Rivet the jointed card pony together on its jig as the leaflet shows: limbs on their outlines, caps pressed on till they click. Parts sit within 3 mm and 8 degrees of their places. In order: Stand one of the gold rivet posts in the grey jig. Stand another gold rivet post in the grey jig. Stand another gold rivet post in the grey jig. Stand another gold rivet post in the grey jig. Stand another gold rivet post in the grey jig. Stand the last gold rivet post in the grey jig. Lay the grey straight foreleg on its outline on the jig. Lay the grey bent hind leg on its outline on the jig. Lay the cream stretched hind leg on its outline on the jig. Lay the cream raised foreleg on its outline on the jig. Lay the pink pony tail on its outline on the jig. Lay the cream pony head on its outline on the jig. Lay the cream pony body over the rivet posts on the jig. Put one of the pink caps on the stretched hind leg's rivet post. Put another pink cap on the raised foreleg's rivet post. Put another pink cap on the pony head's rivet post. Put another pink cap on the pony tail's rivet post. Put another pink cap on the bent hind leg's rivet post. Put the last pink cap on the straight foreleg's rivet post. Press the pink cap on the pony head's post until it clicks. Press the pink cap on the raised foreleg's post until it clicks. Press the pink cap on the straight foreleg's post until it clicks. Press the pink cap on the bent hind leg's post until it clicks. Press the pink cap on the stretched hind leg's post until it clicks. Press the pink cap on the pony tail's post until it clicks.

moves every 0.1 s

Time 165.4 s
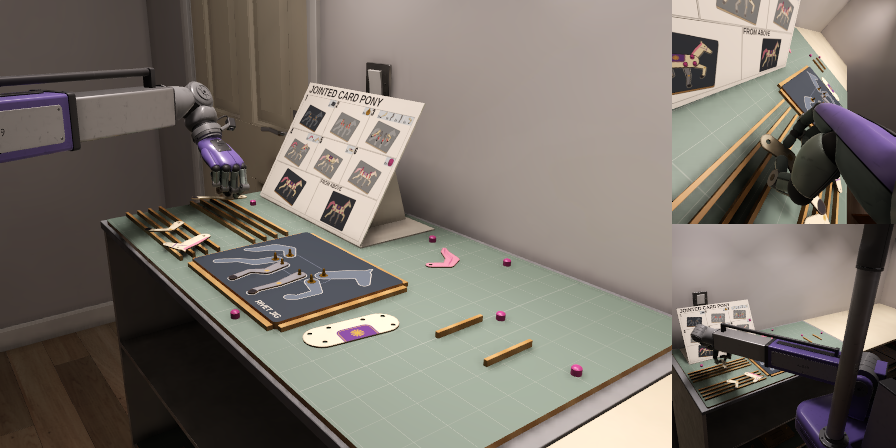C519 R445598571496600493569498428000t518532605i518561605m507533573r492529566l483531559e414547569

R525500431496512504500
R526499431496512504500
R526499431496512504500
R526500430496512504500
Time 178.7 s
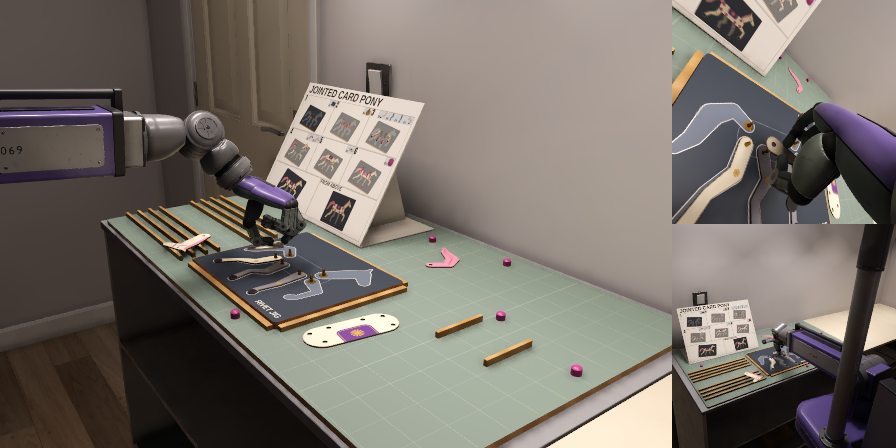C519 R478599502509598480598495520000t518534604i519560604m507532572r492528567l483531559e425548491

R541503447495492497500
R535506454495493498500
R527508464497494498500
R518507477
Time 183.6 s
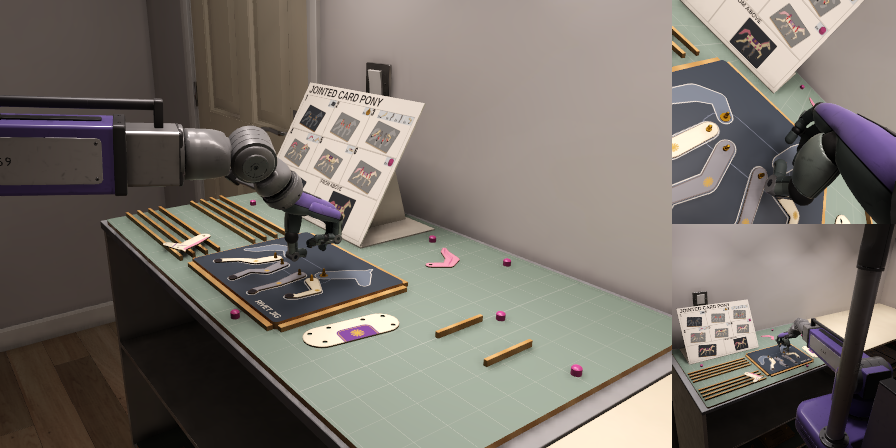C519 R492600500505600502572495569010t518527604i517568605m506536586r491531578l482532570e448549470

R499499538501466502500
R500500538500466502500
R499500539500465501500
R499500537500467501500
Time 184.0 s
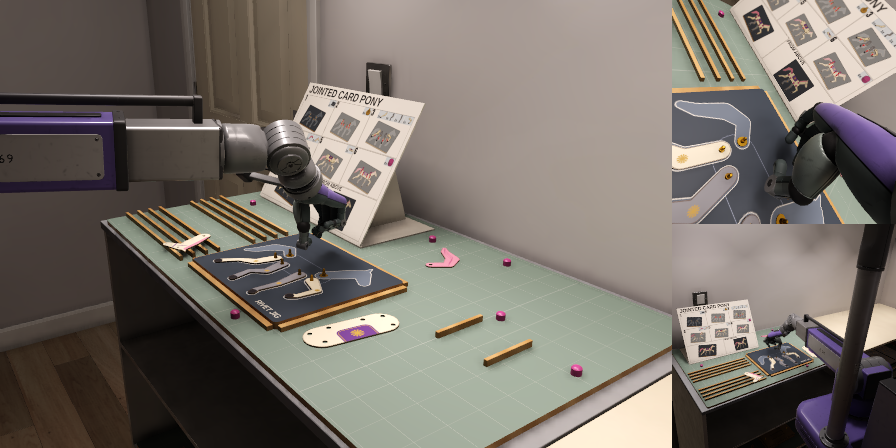C519 R491600515502600502536497593010t518527604i517568605m506536586r491531578l482532570e460549478

R499499534500470501500
R499499528500475501500
R499499520500481501500
R499500511500489501500
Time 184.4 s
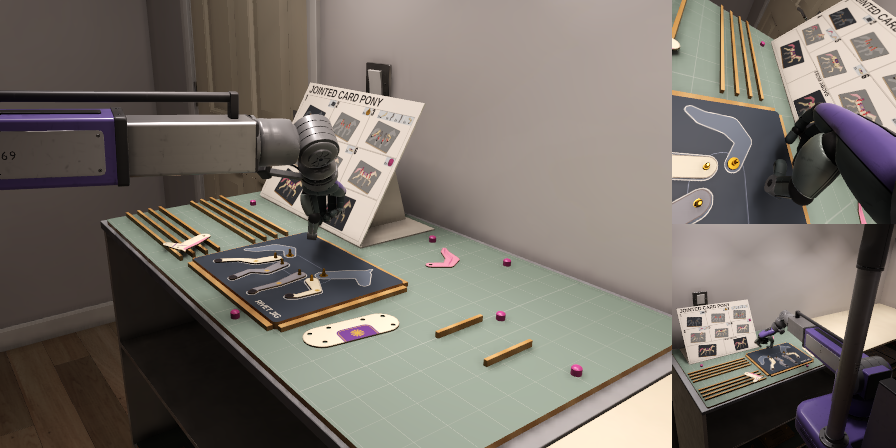C519 R491600526501600502503498600010t518527604i517568605m506536586r491531578l482532570e470549487

hold
hold
hold
hold
B502494500
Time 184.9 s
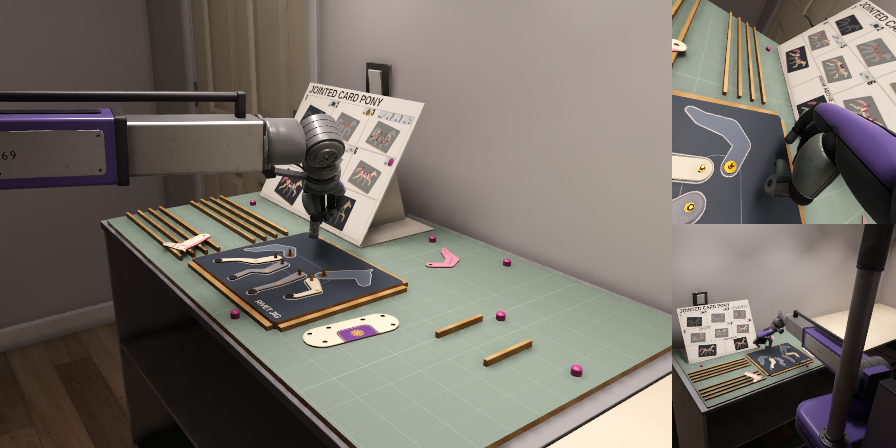C519 R491600527500600502499498600010t518527604i517568605m506536586r491531578l482532570e472549488

B506485500
B511473500
B515463500
B518454501
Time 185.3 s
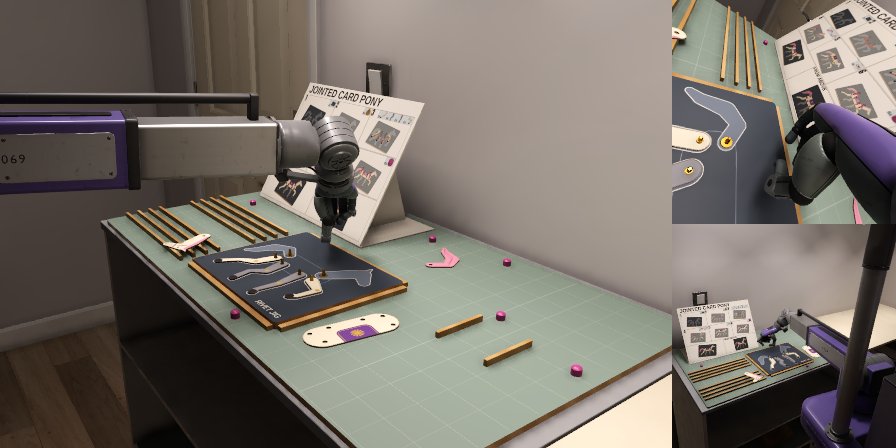C519 R498600520500600502499498600010t518527604i517568605m506536586r491531578l482532570e480549481

B521446501
B523441501
B525437501
B526435501
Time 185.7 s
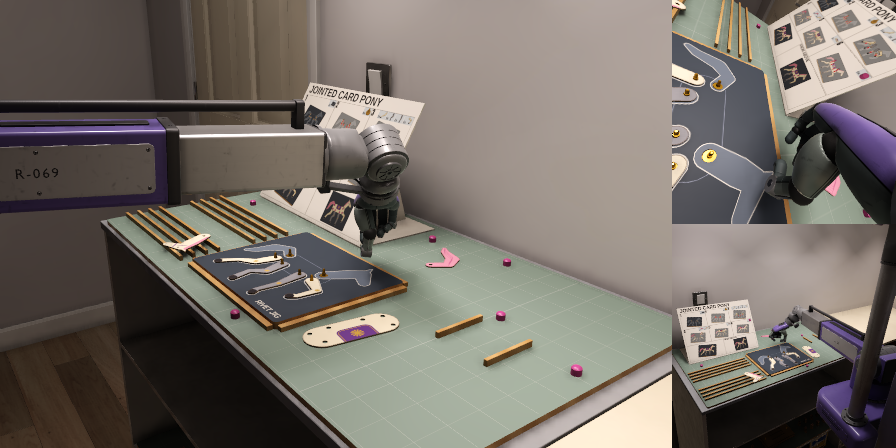C519 R516600503500600502499498600010t518527604i517568605m506536586r491531578l482532570e497549464

R500499499 B526435500
B524438500
B523442501
B520449501
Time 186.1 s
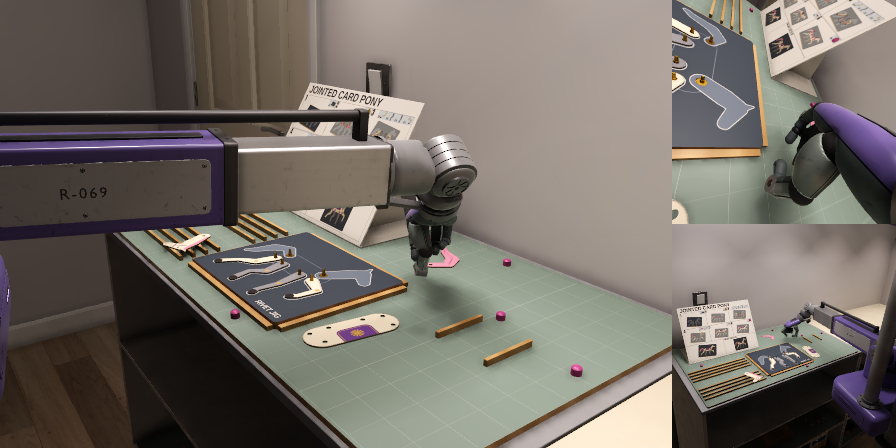C519 R536600484500600502499498600010t518527604i517568605m506536586r491531578l482532570e517549445

B517457500
B513467500
B509477500
B504489500
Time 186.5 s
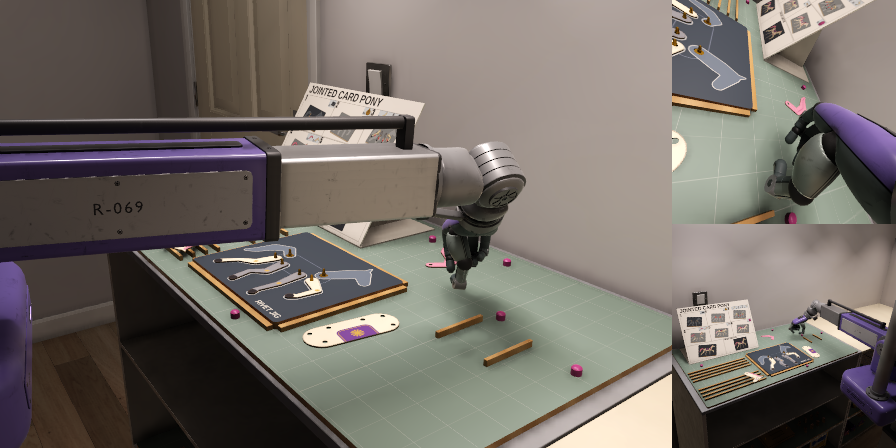C519 R547600473500600502499498600010t518527604i517568605m506536586r491531578l482532570e528549435

hold
hold
hold
hold
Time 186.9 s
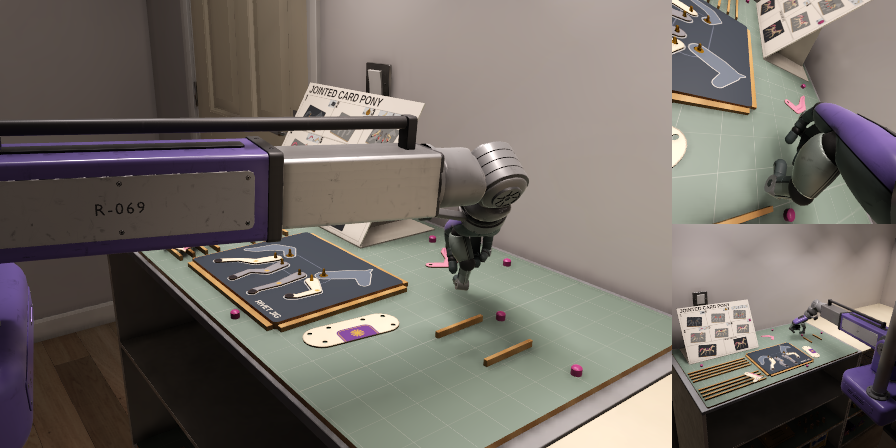C519 R548600473500600502499498600010t518527604i517568605m506536586r491531578l482532570e529549434

hold
hold
R500499509
R500498519
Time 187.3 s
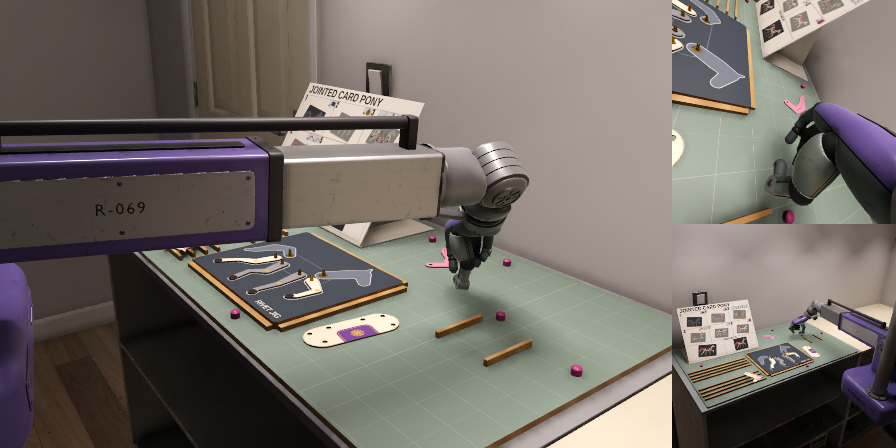C519 R548600475500600502499498600010t518527604i517568605m506536586r491531578l482532570e529549435

R500498534
R500498543
R501499553
R501500557
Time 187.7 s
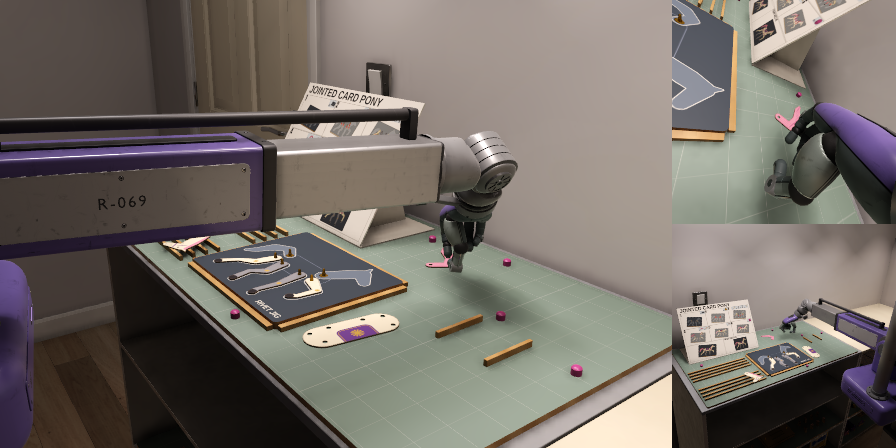C519 R548600492500600502499498600010t518527604i517568605m506536586r491531578l482532570e530549448

R501502556
R501505550
R500507540
R500506529
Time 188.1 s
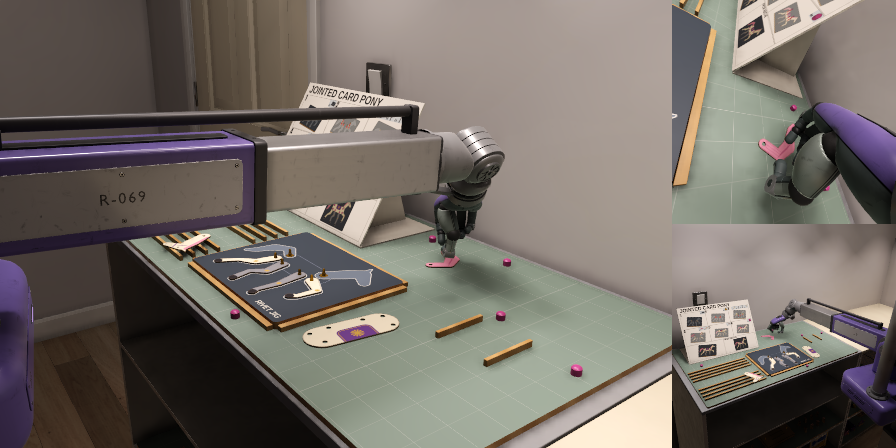C519 R548602510500600502499498600010t518527604i517568605m506536586r491531578l482532570e532550466

R499504515
R500501505
hold
hold
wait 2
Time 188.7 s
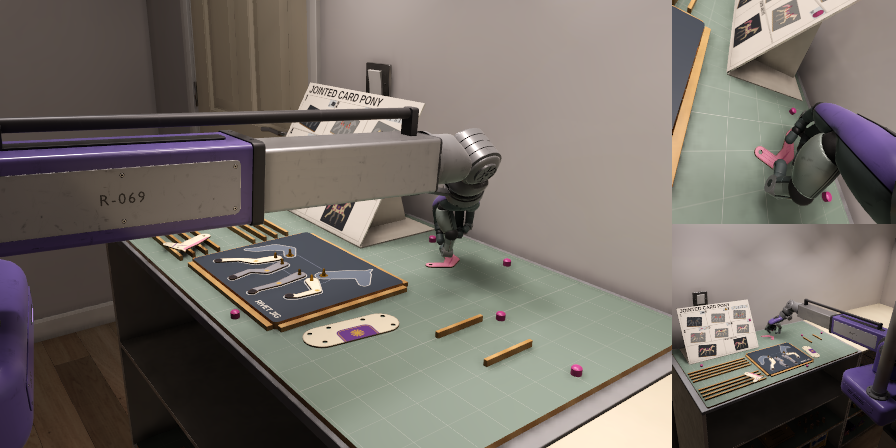C519 R548603513500600502499498600010t518527604i517568605m506536586r491531578l482532570e532552470

hold
R499498498
hold
hold
R500498498
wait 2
R500506499501501500500
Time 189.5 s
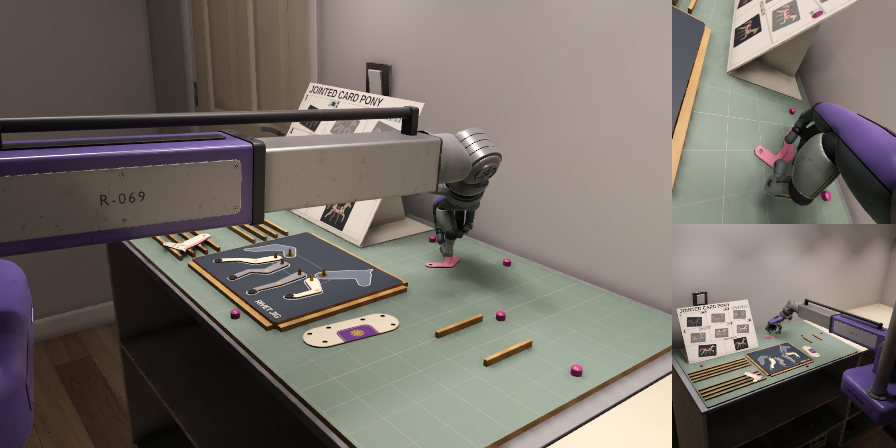C519 R549603513500600502499498600010t518527604i517568605m506536586r491531578l482532570e532552469

R500513500
R499517499
R499515499
R499512498
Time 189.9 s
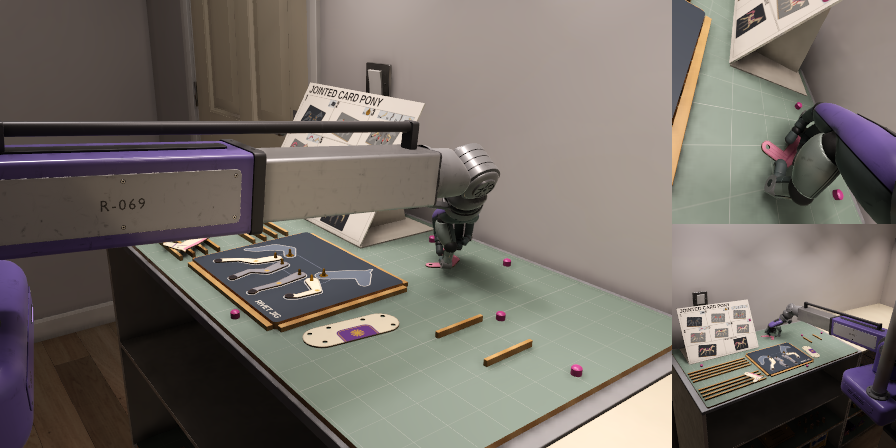C519 R549609513500600503500497600010t518527604i517568605m506536586r491531578l482532570e532557469

R500509499
R500505499
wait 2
Rt500502500i500499500
Rt500505500i501496500
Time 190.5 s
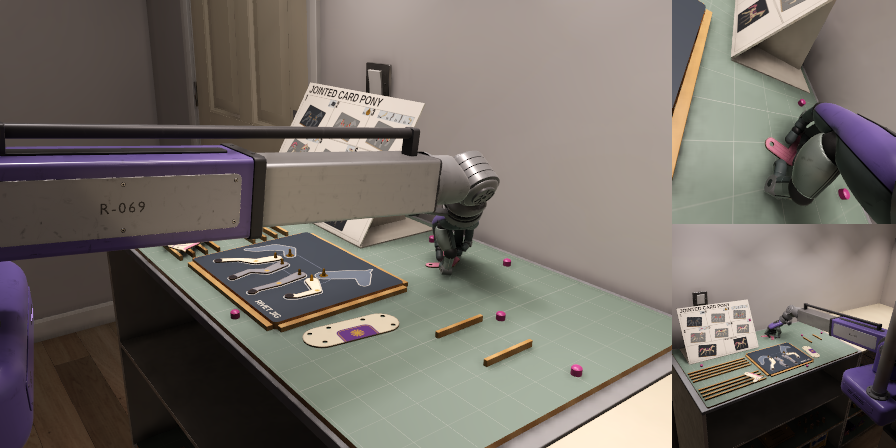C519 R549611513500600503500497600010t518527604i517568605m506536586r491531578l482532570e532559469

hold
Ri501495500
Ri500495499
Rt499501500i500495499
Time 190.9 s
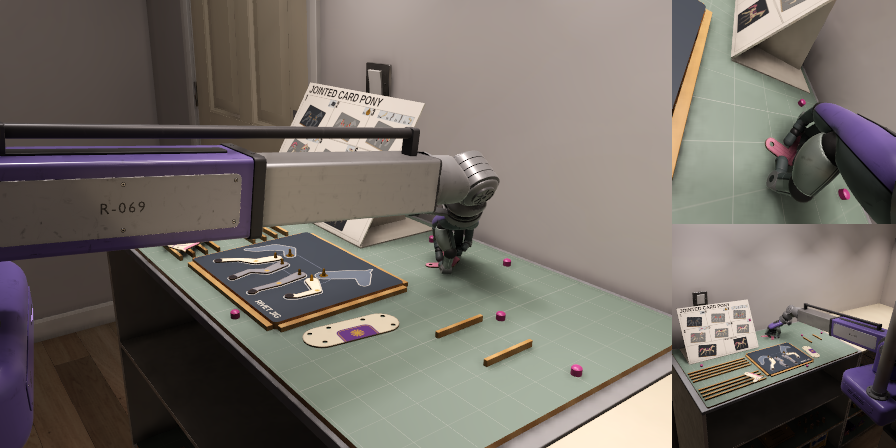C519 R549611513500600503500497600003t518532604i518563605m506536586r491531578l482532570e532559469

Rt500502500i501495499
Rt500503500i501495499
Rt500500499i500499499
Rt500502498i500497498m500499498r500500497l501500498
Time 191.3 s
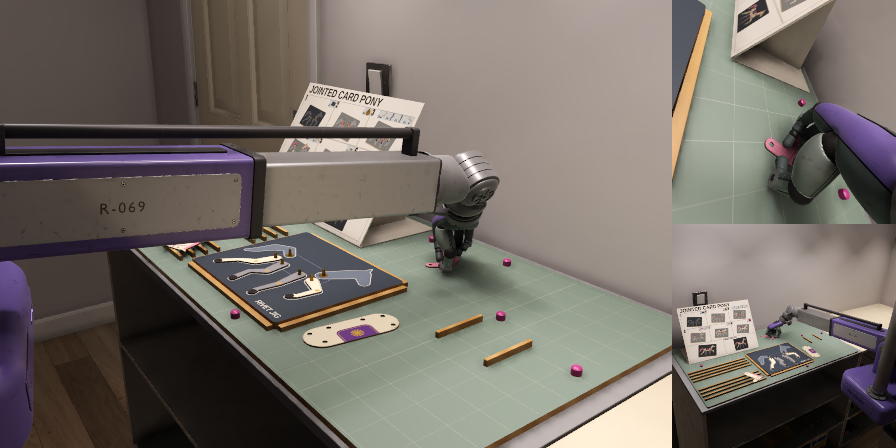C519 R549611513500600503500497600001t517532605i519560605m506536586r491531578l482532570e532559469

Rt500504498m500498496r500499496l502499496
R499497498i501496498m500498496r500499496
R499496499i501495498m500498496r500499496l501499496
Rm500498496r500499496l501499496
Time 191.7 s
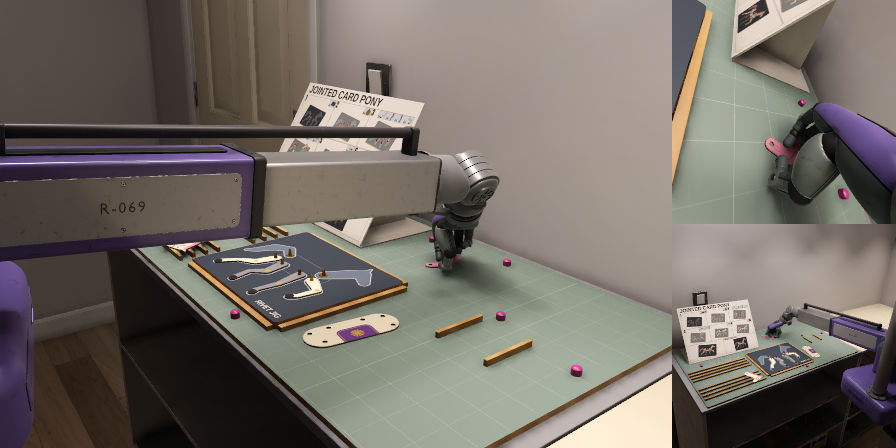C519 R549611513500600503500497600000t518533605i519561604m507534582r492530574l483531566e532559469

Rm500499496r500499496l501499496
Rm500499496r500499496l501500497
Rm500499496r500499496l501500498
Rm500499496r500499496l500500498
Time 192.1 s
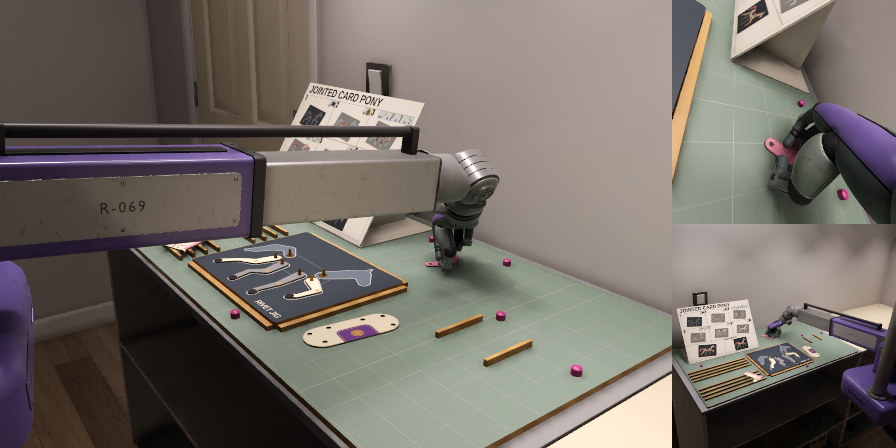C519 R549611513500600503500497600000t518533605i519561605m507533577r492529570l483530561e532559469

R499493498
R499485498500499500500m500500497r500500497l500501499
R495472499500497499500
R489462500500492499500
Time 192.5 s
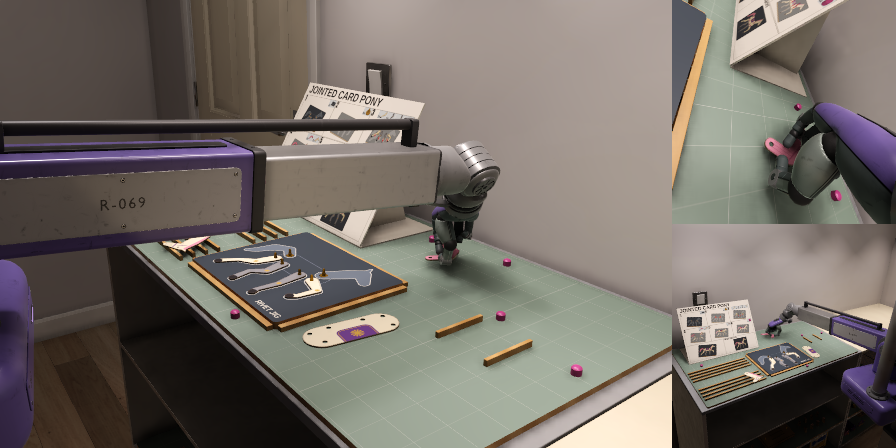C519 R548606513500600503498497600000t518533605i519561605m507532573r492529567l483531559e532554469

R480452501500487498500r500501498
R474445501501482498500
R467450502501479497500
R461466503501474497500
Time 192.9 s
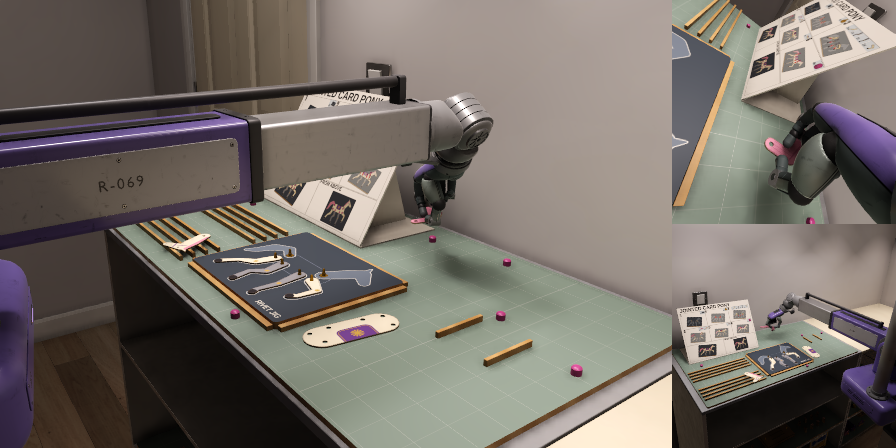C519 R540588514503600504478497598000t518533605i519561605m507532573r492529566l483531559e527539471

R458487504501472497500
R460505504501472497500
R460514504502473497500
R458515505503472497500
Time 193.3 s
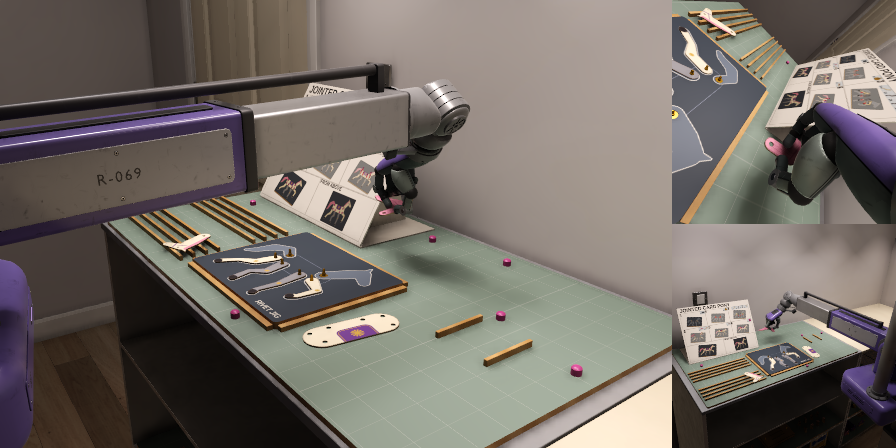C519 R525587516506600507446498584000t518533605i519561605m507532573r492529566l483531559e520538475

R456512506503470497500
R455511507503469497500
R454514507503468498500
R454518506504469498500
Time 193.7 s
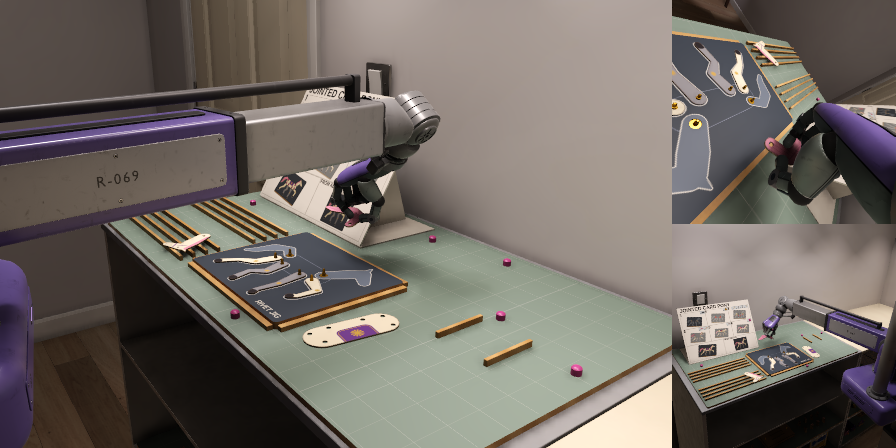C519 R508592518507599513418498557000t518533605i519561605m507532573r492529566l483531559e512542482

R455518506504469499500
R455514507504469499500
R456511508504469499500
R459509507504471500500
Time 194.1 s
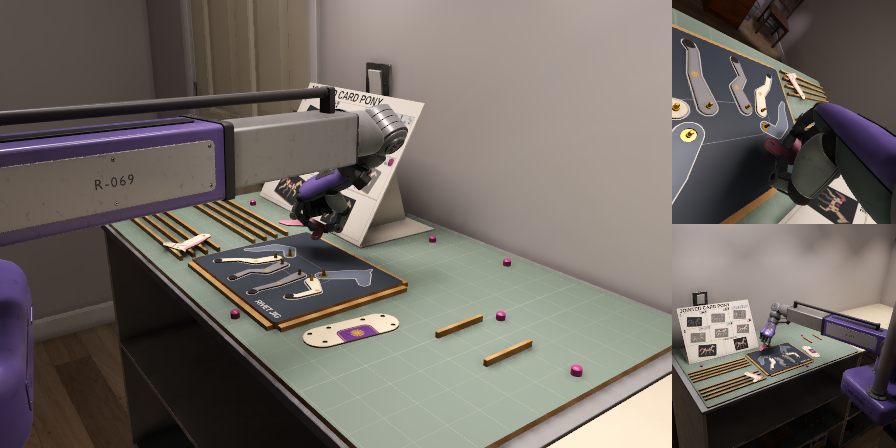C519 R491598522502598520402498520000t518533605i519561605m507532573r492529566l483531559e502547490

R465507505504475500500
R473506504503481501500
R482504502502487501500
R491502501
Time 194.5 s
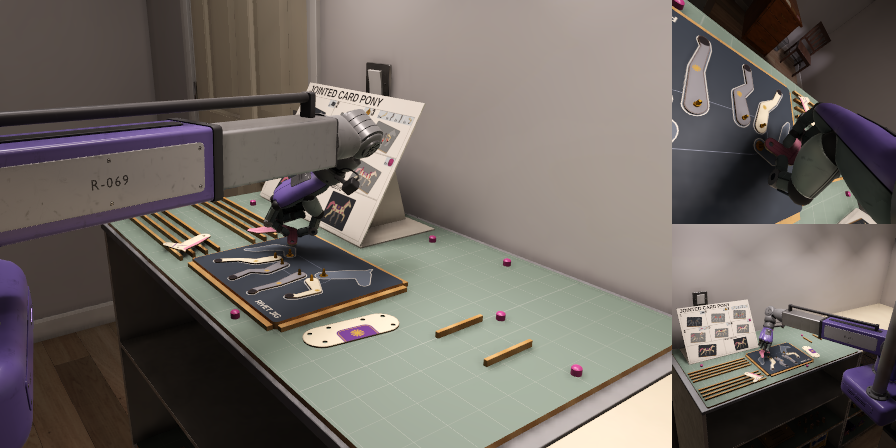C519 R480601524496597524400497493000t518533605i519561605m507532573r492529566l483531559e494550497

hold
R499499499
hold
R500500498
R500503498499500499500
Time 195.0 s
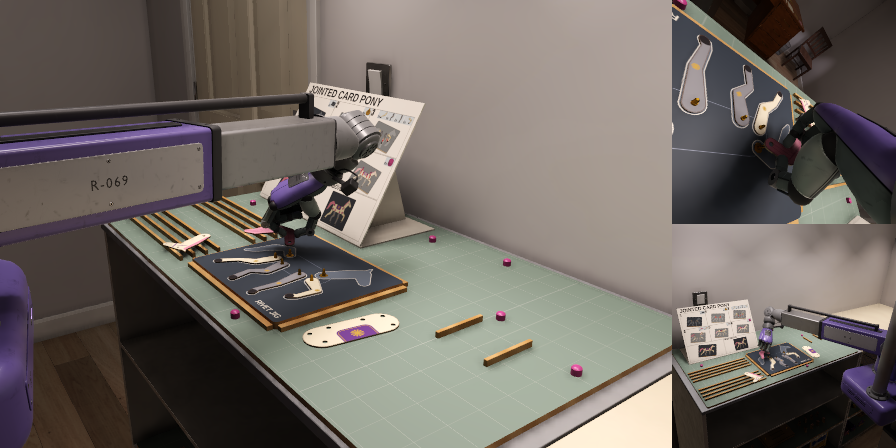C519 R480601524495597524400497491000t518533605i519561605m507532573r492529566l483531559e494550498

R499507498
R499509499499499499500
R500508499
R500505499
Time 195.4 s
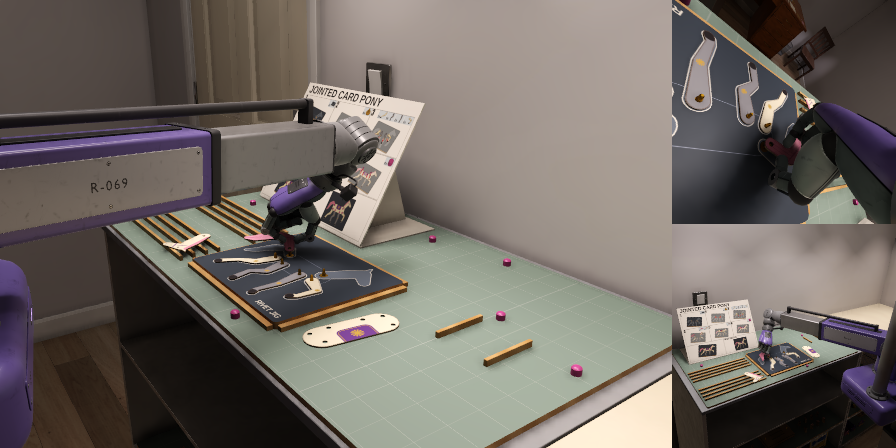C519 R480604524496597523400498490000t518533605i519561605m507532573r492529566l483531559e494553498

R500503498
R500502499499500500500
R500502500496500500500
R499502501490500499500
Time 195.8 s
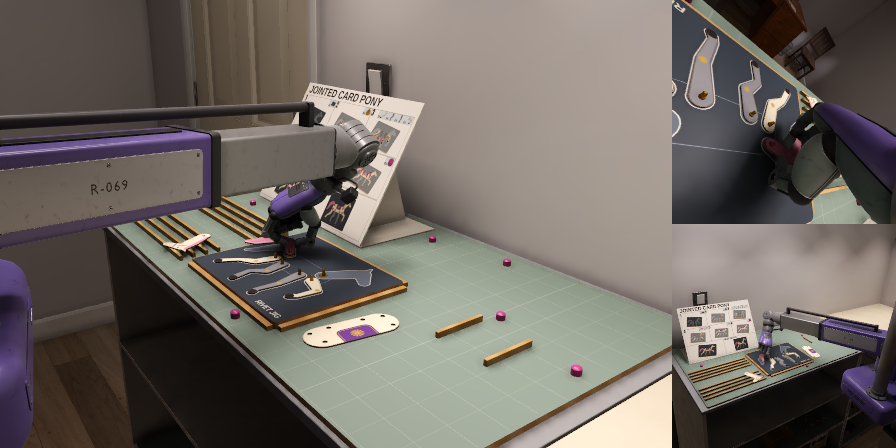C519 R480606524496598521400498490000t518533605i519561605m507532573r492529566l483531559e494554499

R499503501485500498500
R500503501483501498500
R500503501484501499500
R500501500489500499500
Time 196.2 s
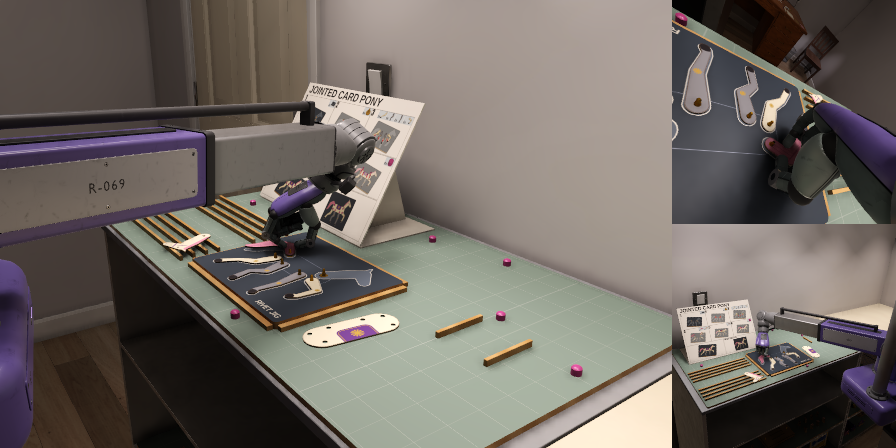C519 R480607524498600502400498492000t518533605i519561605m507532573r492529566l483531559e494555508

hold
hold
R499499499
hold
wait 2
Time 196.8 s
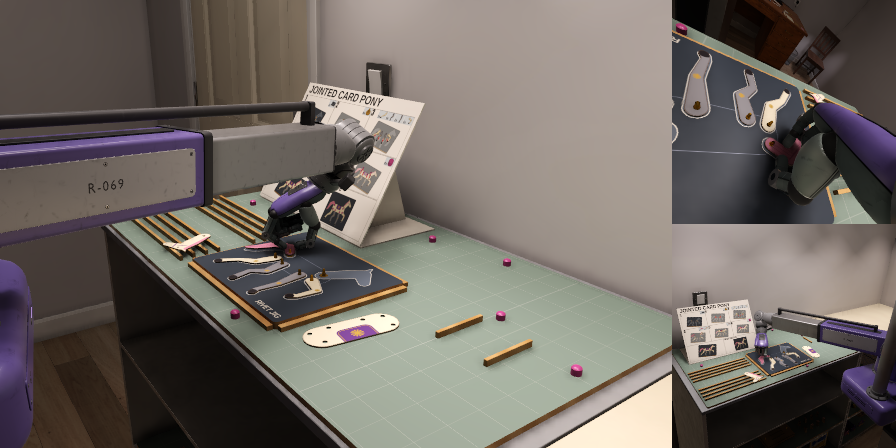C519 R480608524498600497400498491000t518533605i519561605m507532573r492529566l483531559e493556511

hold
R499499500
hold
hold
hold
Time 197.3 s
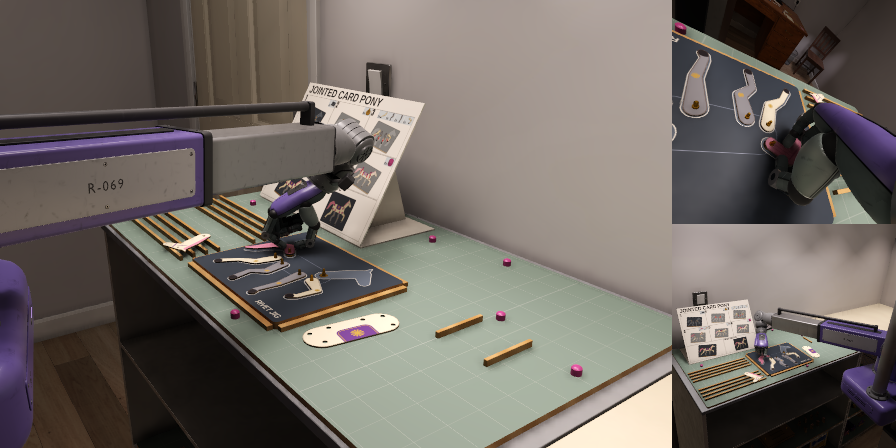C519 R479608524498600497400498491000t518533605i519561605m507532573r492529566l483531559e493556511

R500500498t500505496i501493496m500501501l501500501
R500501498t500507496i501492496r499500500
R500501498500499500500t500502499i500497499m500500501r499500500l500500501
Rt500499500i500501500m500499499r500500499l499500500
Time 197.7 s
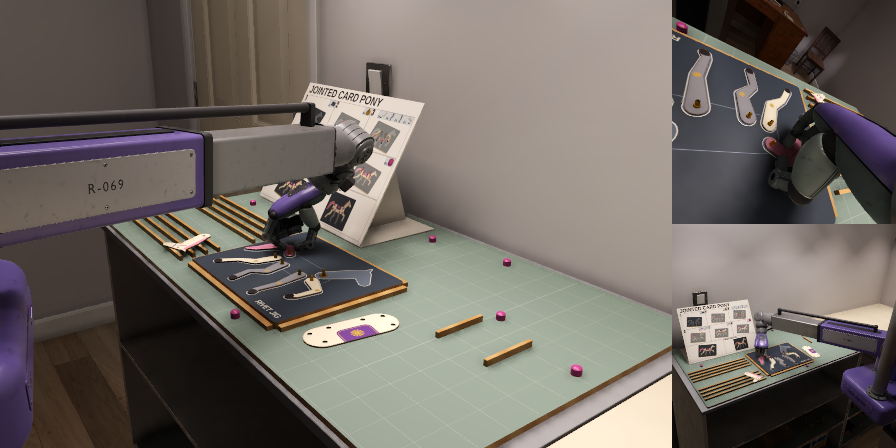C519 R480608524498600497400498490000t518533605i518561605m507533574r492529567l483531559e493556511

Rr500500499l500500499
Rt500498500l501500500
Rt500497500i500504501m500501503r500500503l500500502
Rt500494501i499507501m500502507r500502505l500500508
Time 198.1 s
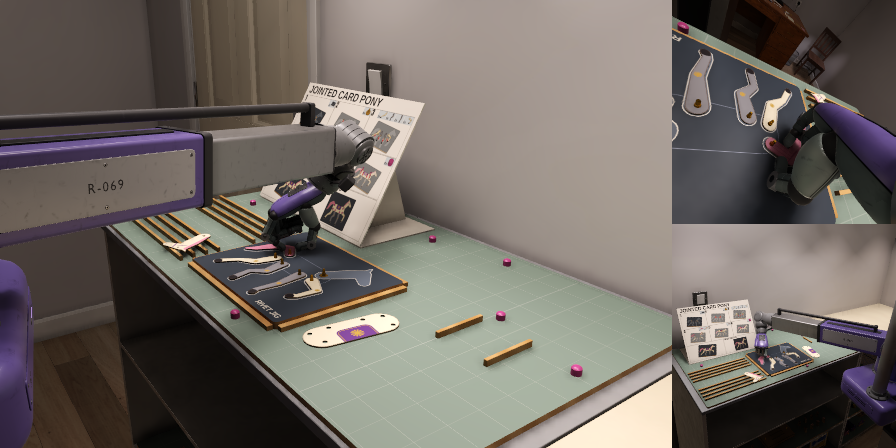C519 R480608524498600497401498490003t518530605i518564605m507533575r492529568l482531560e493556511

Rt500496500i499506500m500501505r500501506l500500505
Rm500503509r499502505l501500506
Rm500501503r499501503l500500505
Rt500500499m500501503r500501503
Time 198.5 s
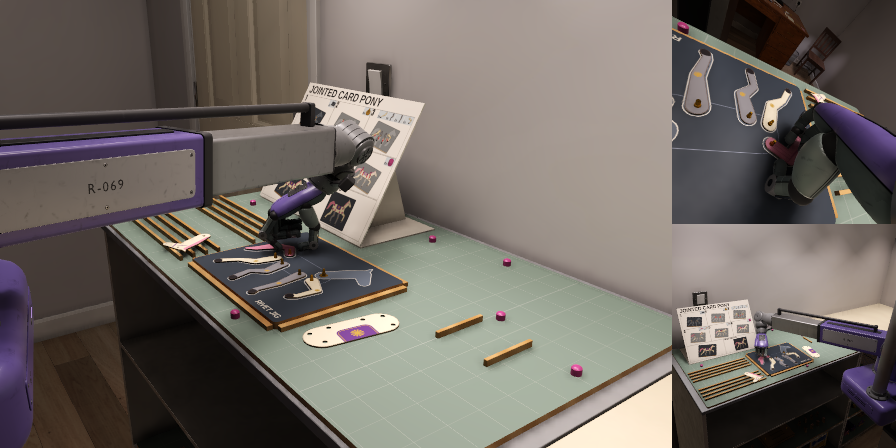C519 R480608524498600497400498490010t518527605i518569605m507535582r491532575l482531567e493556511

R499496499m499501503r500500502l500501502
R499492499l501501502
R499486498m500501503r500500501
R499483498501501500500t500498500i500502500m500501502r500500501l500501502
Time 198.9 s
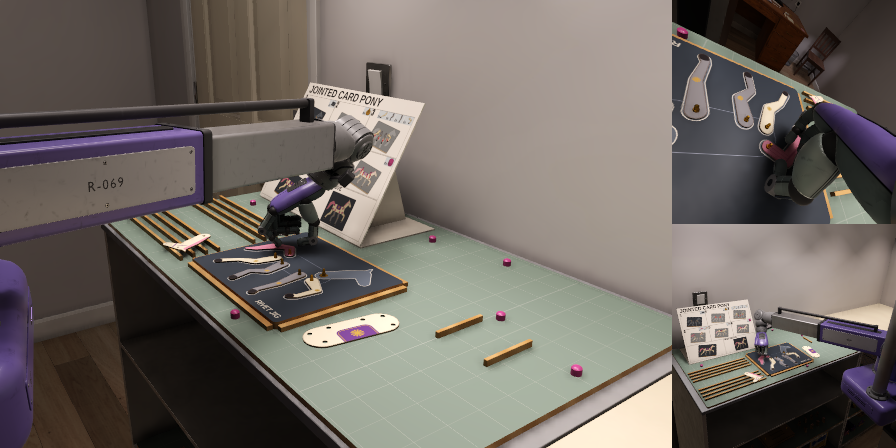C519 R479605523498600497400498490010t518527604i517569605m506536586r491532577l482531569e493554511

R497485500501507500500t499495501i499505500
R494490501501515500500
R490494502501523500500
R487494502501529500500
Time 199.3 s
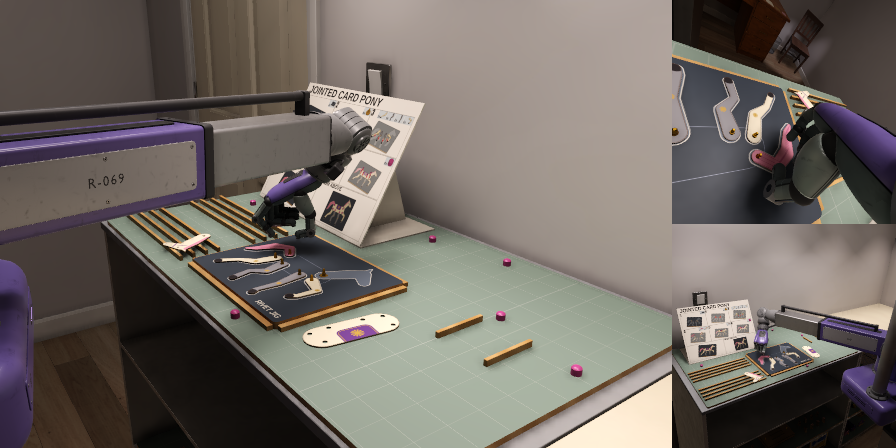C519 R477602525498600498401498511018t517522605i517574605m506536586r491532578l482532570e492551506

R485494502502532500500
R485494502502533500500
R485496503502533500500
R485497503501533500500
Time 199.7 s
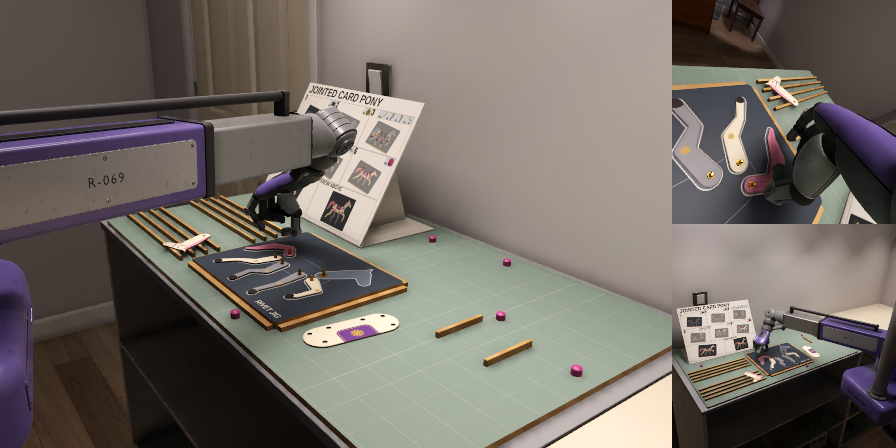C519 R471600526498600500414498551018t517522605i517574605m506536586r491532578l482532570e485549496

R485498503501534500500
R485498503500534500500
R485499503500534501500
R484499504501533501500
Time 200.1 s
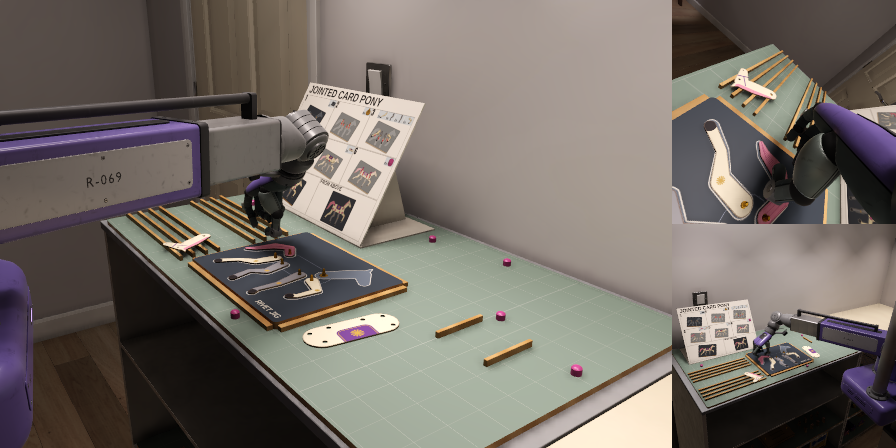C519 R466600528497600500444498583018t517522605i517574605m506536586r491532578l482532570e474549487

R485499503501533500500
R484499503501533499500
R484499503501534499500
R484499503501534499500
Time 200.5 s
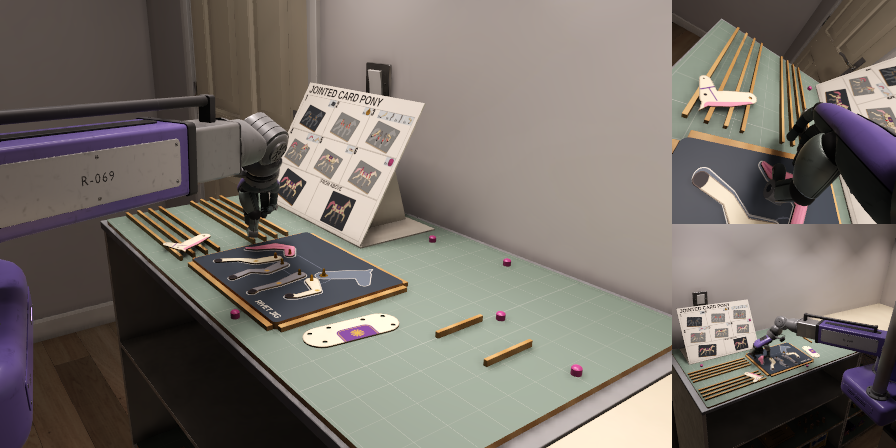C519 R460600529498600502483498599018t517522605i517574605m506536586r491532578l482532570e459549480

R485499503501534500500
R485499504500533500500
R484499504500533499500
R484499504500533499500
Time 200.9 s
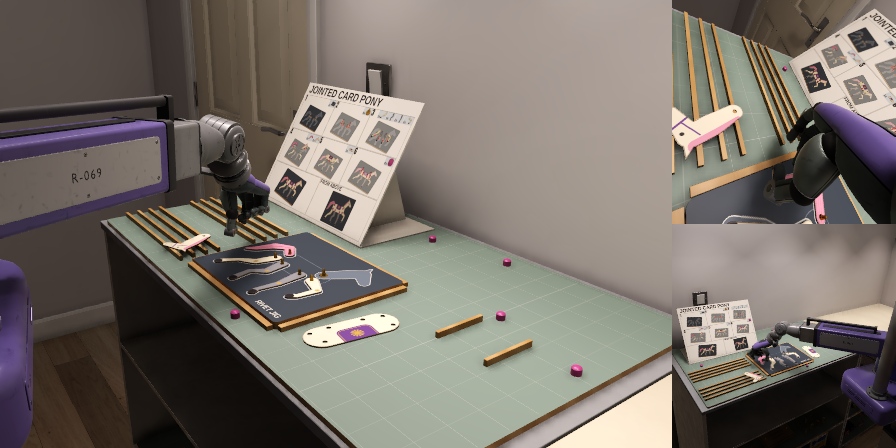C519 R455600531499600502526498597018t517522605i517574605m506536586r491532578l482532570e444549478

R484499504500534499500
R485499504500534499500
R485499504500534498500
R485499504500533498500
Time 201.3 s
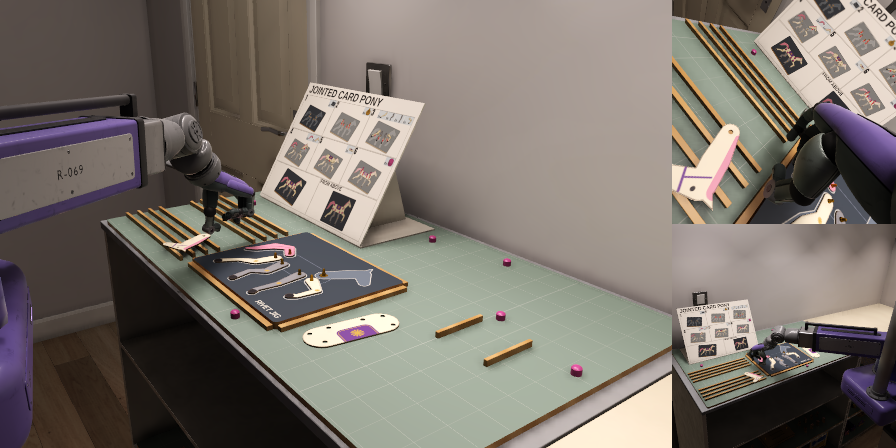C519 R449600533500600503564498577018t517522605i517574605m506536586r491532578l482532570e429549482

R485499504500533499500
R485499504500534499500
R485500504499534499500
R486500504499533499500
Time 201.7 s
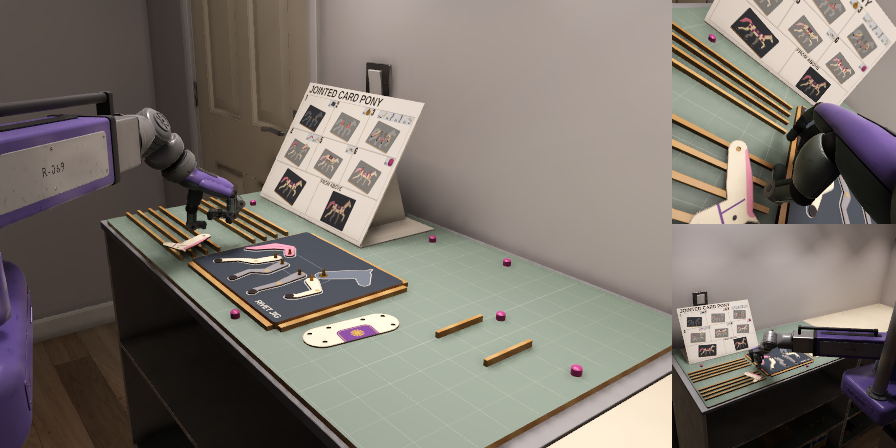C519 R443600534502600502590497542018t517522605i517574605m506536586r491532578l482532570e417549491

R486500504499533500500
R486499504499533500500
R485500505499534500500
R485500505499534500500
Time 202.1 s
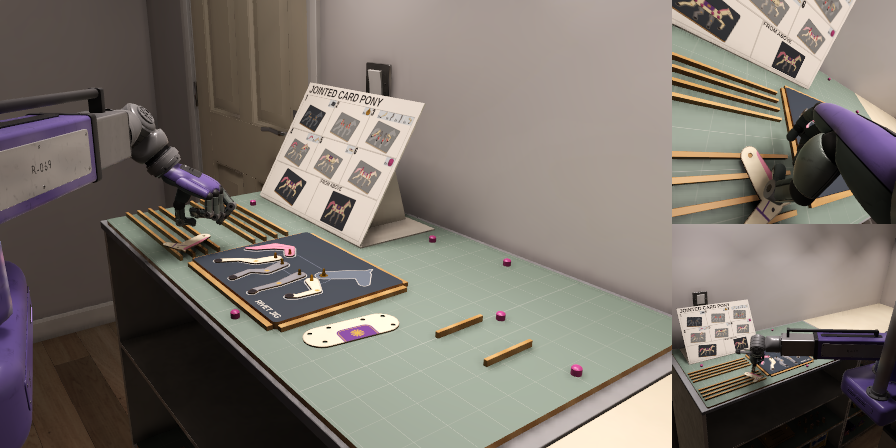C519 R438600536502600501600498501018t517522605i517574605m506536586r491532578l482532570e409549504

R486500504499532500500
R487500503499529500500
R489500502499524500500
R492500502499519500500
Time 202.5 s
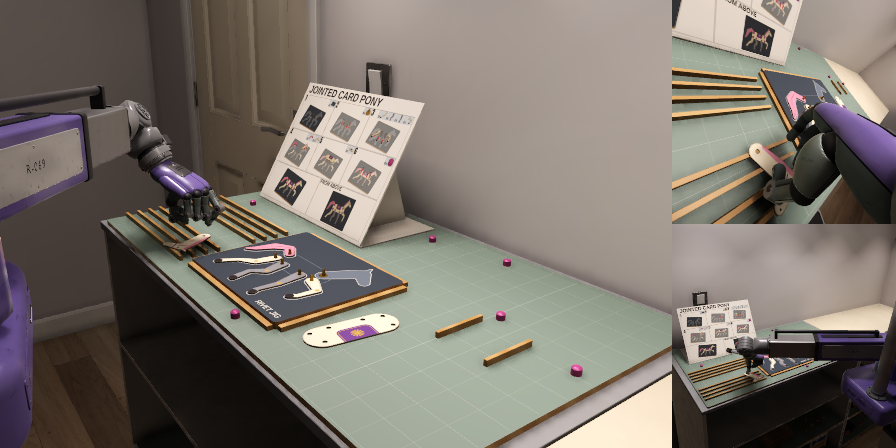C519 R433601538503600500594497466018t517522605i517574605m506536586r491532578l482532570e404549517

R496500501499511500500
hold
hold
R500499499
hold
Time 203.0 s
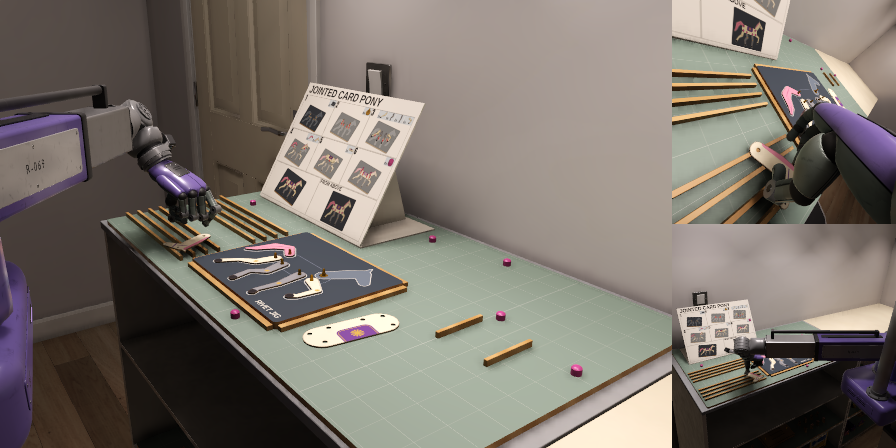C519 R432601538503600499591497460018t517522605i517574605m506536586r491532578l482532570e404550520

R500503499
R500510499499500501500
R501516499
R501517499
